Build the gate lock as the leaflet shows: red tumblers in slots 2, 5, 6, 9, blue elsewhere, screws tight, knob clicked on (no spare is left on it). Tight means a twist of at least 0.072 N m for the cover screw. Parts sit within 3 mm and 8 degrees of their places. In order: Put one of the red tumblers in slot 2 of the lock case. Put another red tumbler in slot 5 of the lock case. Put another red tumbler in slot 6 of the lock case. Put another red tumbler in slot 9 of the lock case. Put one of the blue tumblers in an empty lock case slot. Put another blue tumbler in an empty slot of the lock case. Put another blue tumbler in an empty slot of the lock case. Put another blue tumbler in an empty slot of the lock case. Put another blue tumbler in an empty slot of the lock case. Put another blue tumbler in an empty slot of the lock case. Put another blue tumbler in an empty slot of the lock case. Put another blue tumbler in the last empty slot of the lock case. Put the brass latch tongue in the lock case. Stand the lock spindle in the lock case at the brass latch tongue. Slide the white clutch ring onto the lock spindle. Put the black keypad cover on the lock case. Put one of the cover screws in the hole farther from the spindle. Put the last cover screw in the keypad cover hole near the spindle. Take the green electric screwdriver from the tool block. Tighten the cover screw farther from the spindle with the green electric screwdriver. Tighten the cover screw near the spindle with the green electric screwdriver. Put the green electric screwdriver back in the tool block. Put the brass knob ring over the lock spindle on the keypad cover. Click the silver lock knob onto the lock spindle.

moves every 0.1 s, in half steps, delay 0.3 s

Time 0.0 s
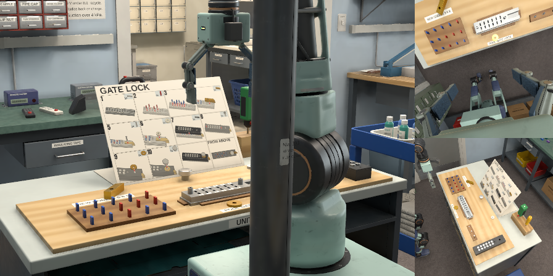C513 R508549562500600500588500547138e527468478

hold
B501499500
B502496500
B504493500
B506489501
B509485501
B511481501
B513478501
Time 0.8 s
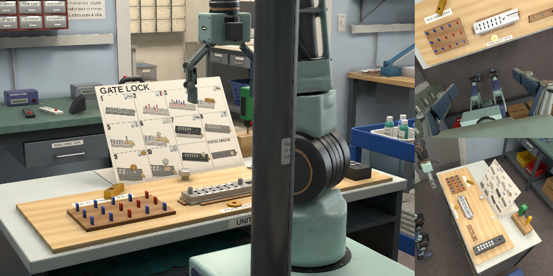C513 R509549564500600500588500547138e528468479

B514475502
B516473502
B517470502
B519467502
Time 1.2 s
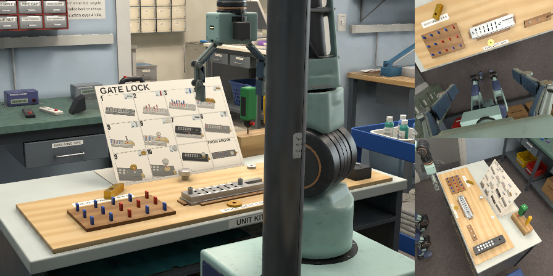C513 R513549571500600500588500547138e533468487

B520466502
B521464502
B521463502
B522462502
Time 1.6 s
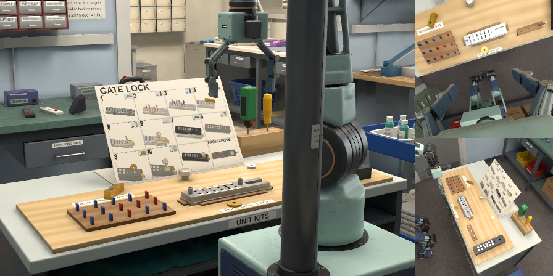C513 R520549584500600500588500547138e541468499

B522462502
B522461502
B522461502
B522462502
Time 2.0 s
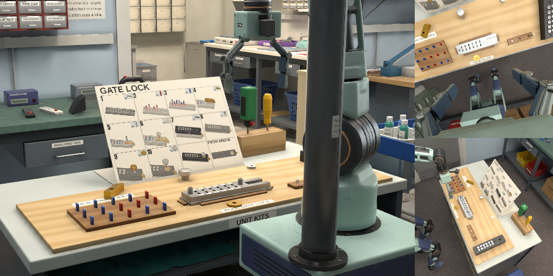C513 R530549599500600500588500548138e550468515

B522463503
B521464503
B520466502
B518468501
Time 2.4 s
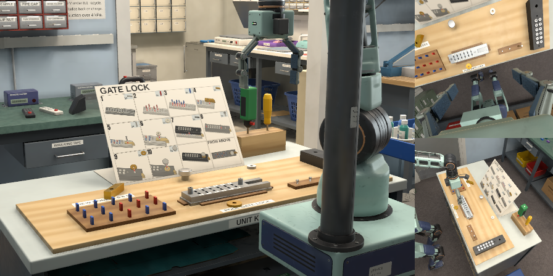C513 R539549616500600500587500549138e560468531

B517471502
B516473502
B514476501
B512479501
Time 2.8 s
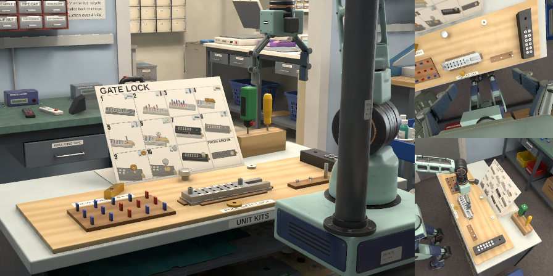C513 R547549631500600500587500549138e569468546

B510482501
B508486501
B506489501
B504493500
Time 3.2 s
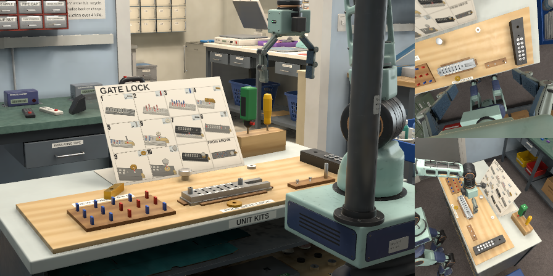C513 R553549641500600500587500550138e575468557

B502496500
hold
hold
R484508490500500500460
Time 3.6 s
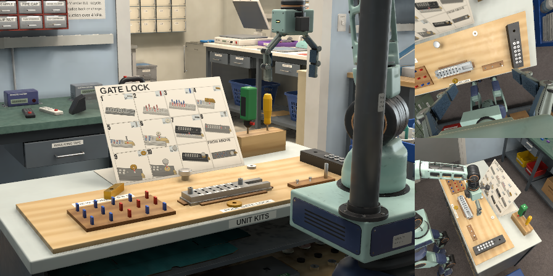C513 R556549646500600500587500550138e578468562

R468518482500500500460
R448526470500500500460
R433534463500500500460
R420540455500500500460
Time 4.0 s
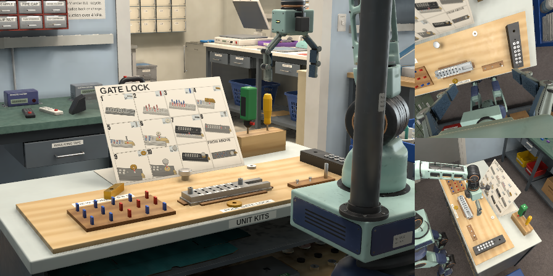C513 R554550646500600500587500550137e578468562

R413544451500500500460
R412546449500500500460
R412546449500498502460
R410546449500498502460
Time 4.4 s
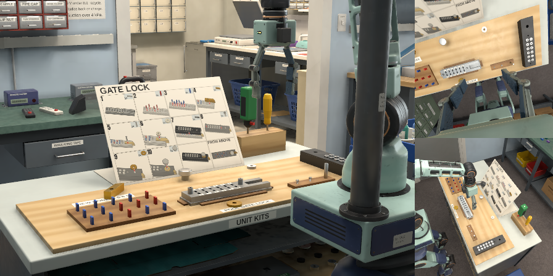C513 R541557638500600500587500549089e577468561

R412546449
R412546449
R411544451
R411544451
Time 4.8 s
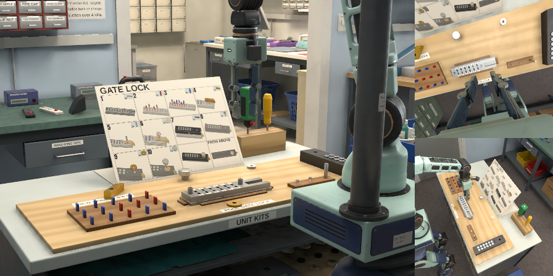C513 R521567627501600500587499550031e571469561

R411546451
R412546449e436522492
R410546449
R410546449
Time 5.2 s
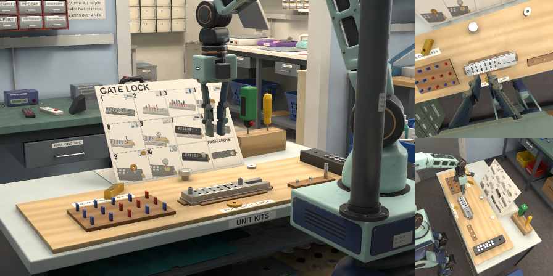C513 R502577616501600500587499550020e560472562

R411546451
R413546451
R413546451
R420546455
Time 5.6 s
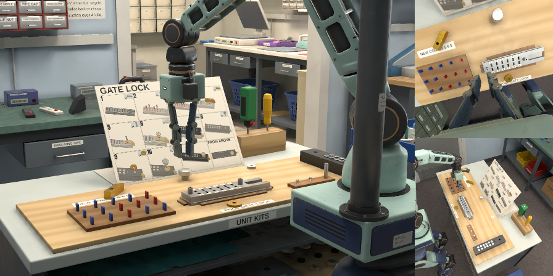C513 R482587605501600500586499550020e545477560

R437544464500500502500
R462536478
R484528492
R494520499
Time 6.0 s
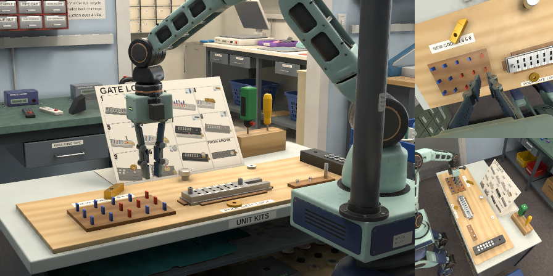C513 R464597594501600500586499550020e531486558

R500512500
R500506500
hold
hold
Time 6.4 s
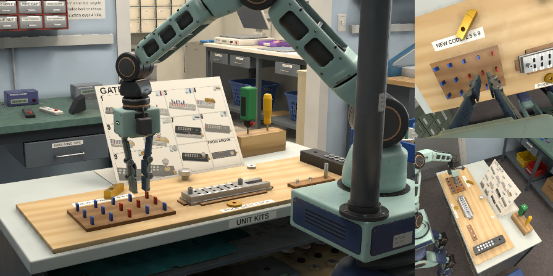C513 R458604591501600500586500550020e526490558

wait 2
R498512501
R495524503
R495530505
R495526505
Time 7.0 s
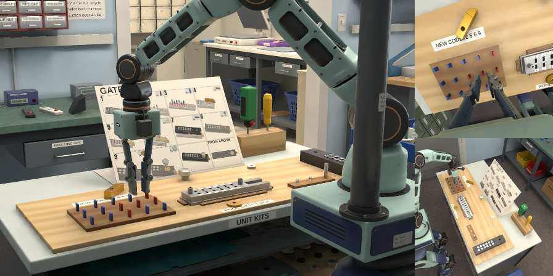C513 R458605591500600500586500550020e526490558

R498520501
R500512500
R500506500
hold
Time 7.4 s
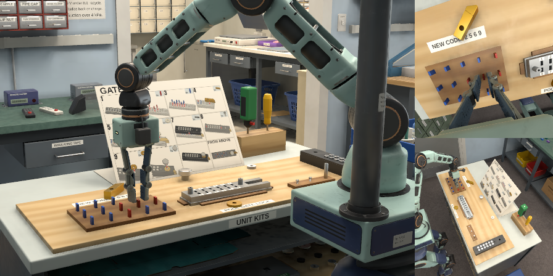C513 R457610592500600500586500550020e523493559

hold
R500500500500500502480
hold
R500500500500500500500
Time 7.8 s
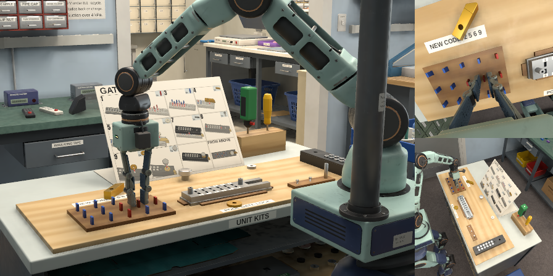C513 R457612592500600500586500550020e522494559

hold
hold
hold
hold
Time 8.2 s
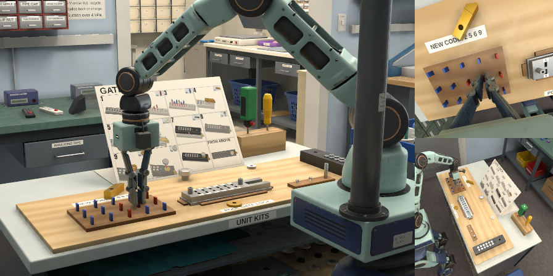C513 R457612592499600500586501550004e523494560

hold
R500482500
R502464500
R511448507
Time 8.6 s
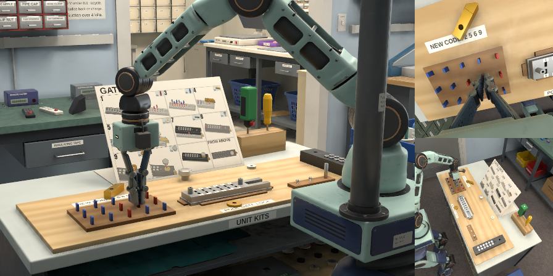C513 R457612592500600500586500550004e522494560

R523444514
R550458529
R576478542
R588492551e545470511
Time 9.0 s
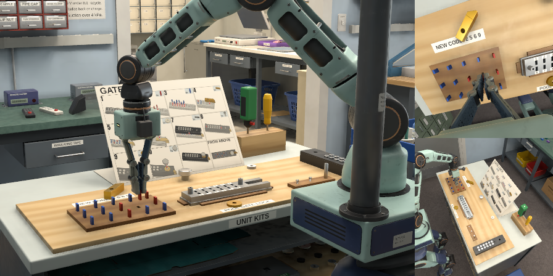C513 R458604593499600500586501550004e526491559

R590498553
R588500551
R588500551
R578508544
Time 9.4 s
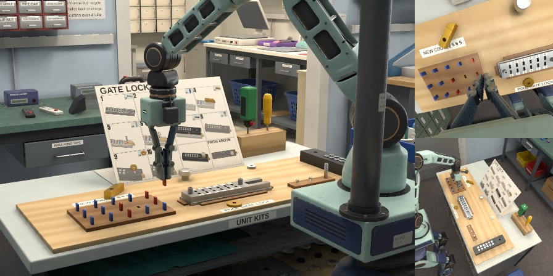C513 R475599602499600500586501550004e536483561

R561516536
R536522521
R515524508
R504520501
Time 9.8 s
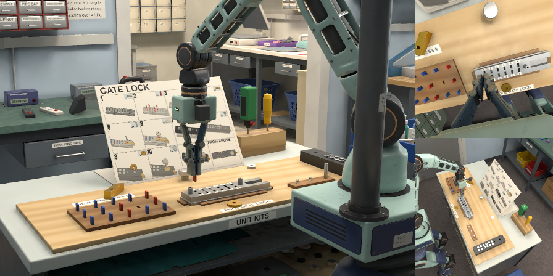C513 R492601613499600500586501550004e544479565

R500512500
R500504500
hold
R500500500
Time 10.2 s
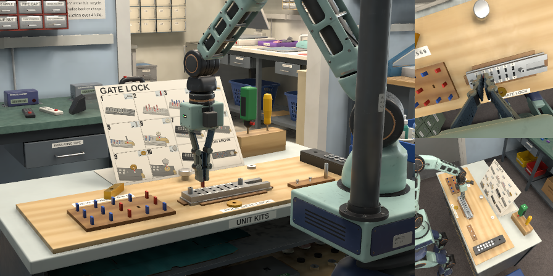C513 R496605615500600500586500550004e544479567

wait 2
R500502500
hold
R502506499
R502508499
R500510500
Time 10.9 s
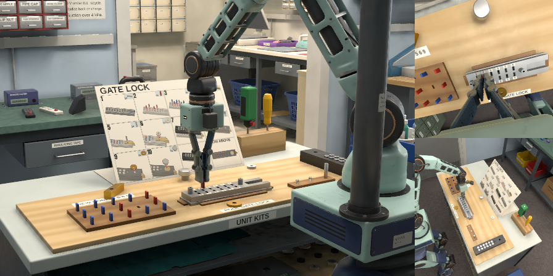C513 R496606615500600500586500550004e544480567

R500510502
R500512500
R500512500
R500510500
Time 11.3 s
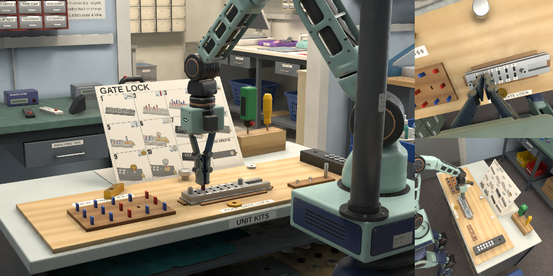C513 R496607614500600500586500550004e543480568

R500510500
R500508500
hold
hold
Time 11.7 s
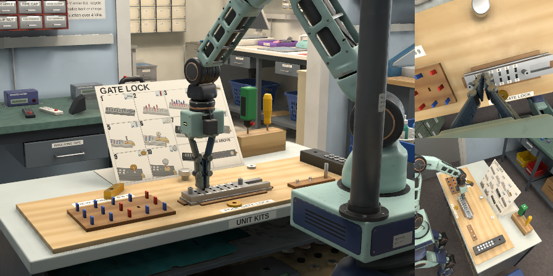C513 R496610615500600500586500550004e542481568

R500502500500500500510
R500502500500500500503
hold
hold
hold
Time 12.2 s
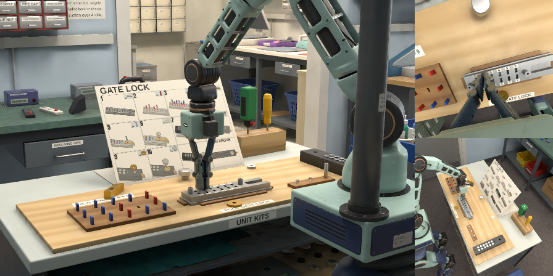C513 R496610615500600500586500550005e541481569

hold
R500482500
R496466499500500500516
R478462497
R458472494
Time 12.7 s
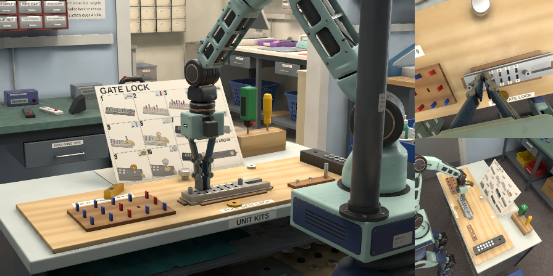C513 R496610614500600500586500550008e541481569

R433486489
R413496484
R405502484
R405504484e444538494
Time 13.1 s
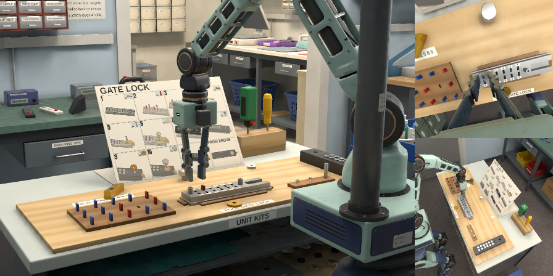C513 R490603614500600500586500550024e543480567

R413508486
R427514488
R454528493
R478538497
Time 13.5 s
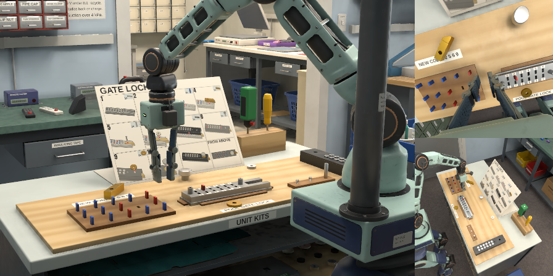C513 R469603610500600500586500550024e531487566

R494536499
R498526500
R500512500
hold
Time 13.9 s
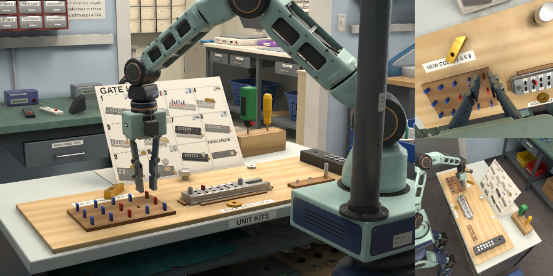C513 R460610609500600500586500550024e523495567

R502500500
hold
R500500500500500500476
hold
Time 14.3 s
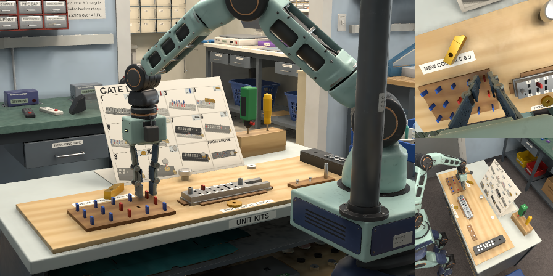C513 R460612609500600500586500550024e522496567

hold
hold
hold
hold
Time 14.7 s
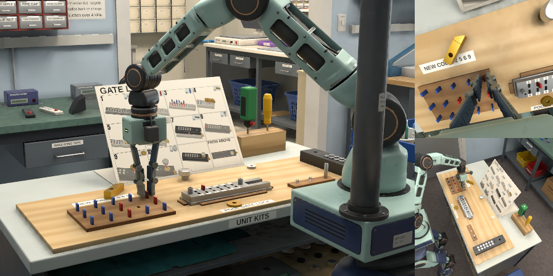C513 R460612609500600500586500550008e522496567

hold
hold
R500482500
R502464500
R509448504
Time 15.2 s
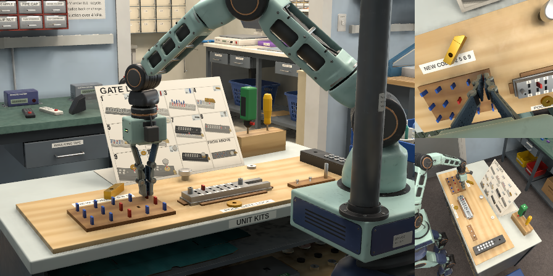C513 R460612609500600500586500550004e522496567

R523448508
R550460515
R577478521
R593490525
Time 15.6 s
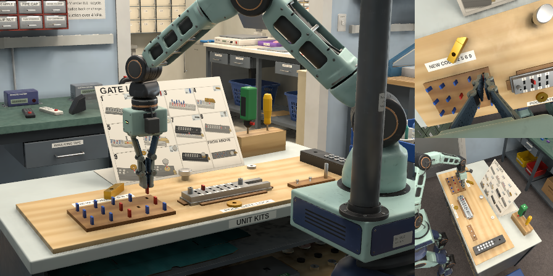C513 R461605609500600500586500550004e525493566

R595498526
R595500526
R595500526
R593500525
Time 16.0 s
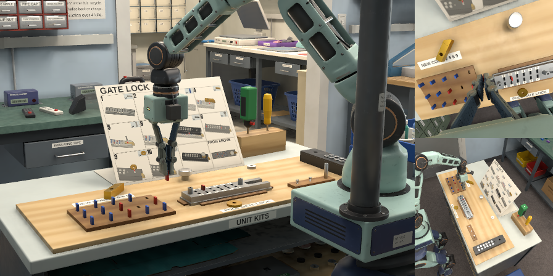C513 R476599613499600500586501550004e535484567

R590500527e537482499
R579508522
R560518515
R534522511
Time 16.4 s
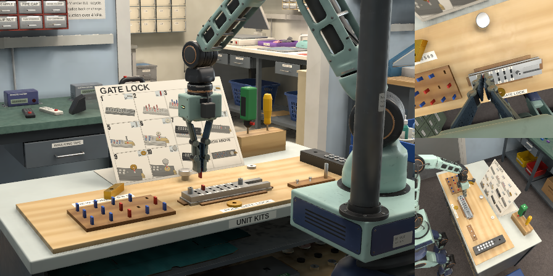C513 R497600619499600500586501550004e547478568

R513522505
R502518500
R500512500
hold
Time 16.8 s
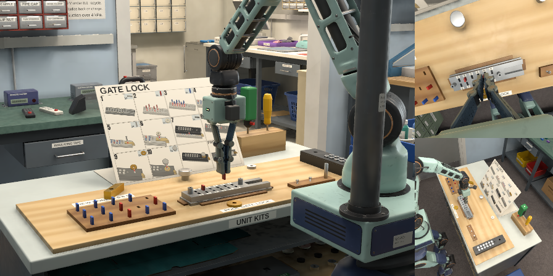C513 R510603623499600500586501550004e551476569

hold
hold
hold
hold
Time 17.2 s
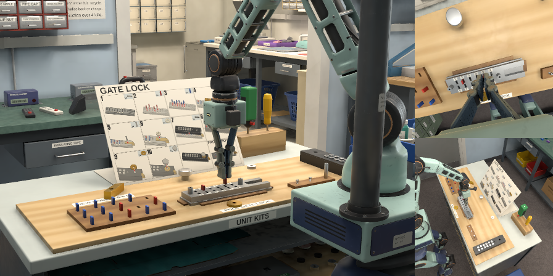C513 R510605623500600500586500550004e549477570

R500502500
R500504498
R500506498
R500508500
R500510502
R500512500
R500512500
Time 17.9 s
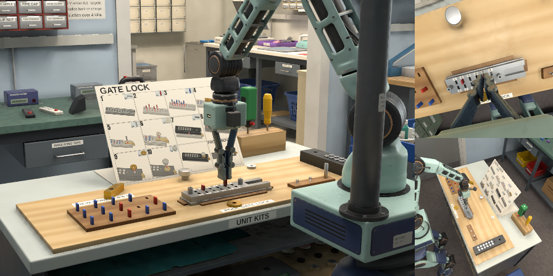C513 R510606622500600500586500550004e549478570

R500512500
R500512500
R500508500
hold
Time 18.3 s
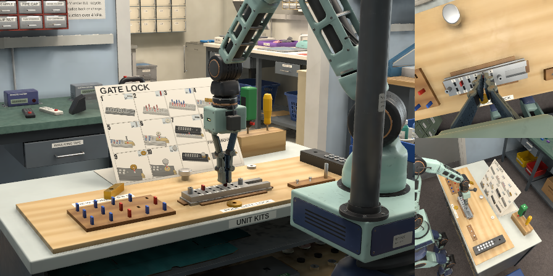C513 R510609623500600500586500550004e547478571

hold
R500502500500500500510
R500502500500500500503
hold
hold
